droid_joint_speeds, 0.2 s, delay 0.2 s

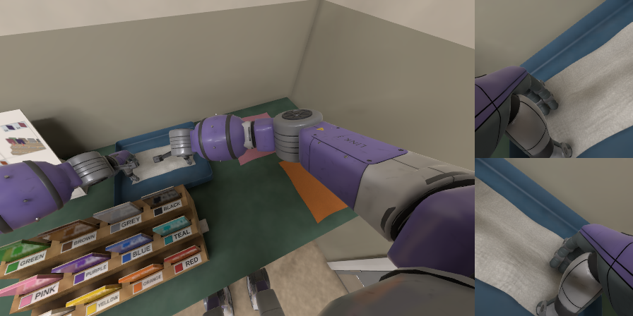R joints 86 7 -95 74 -152 63 -103, 557 79 20, 3 0 -100, 99 13 3, 51, tips 15 14 125, 21 80 125, 4 81 125, -12 81 122. L joints 87 57 -98 98 28 -48 79, 535 276 20, 3 1 -100, -99 -14 -3, 52, tips 15 -14 125, 21 -80 125, 4 -81 125, -13 -81 121. Torso joints 464. Base. Head -15 55. Camera 140 -19 541, 56 -15 -82, -26 -97 0

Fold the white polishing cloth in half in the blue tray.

[-0.01, 0.00, -0.01, 0.03, -0.02, 0.02, 0.02, 0.45, 0.005, -0.006, 0.001, 0.000, 0.000, 0.000, 0.000, 0.000, 0.000, 0.000, 0.000, 0.000, -0.01, 0.02, 0.00, 0.03, -0.02, -0.01, 0.02, 0.46, 0.000, 0.000, 0.000, 0.000, 0.000, 0.000, 0.000, 0.000, 0.000, 0.000, 0.000, 0.000, 0.000, 0.000, 0.000, 0.00, 0.00, 0.00]
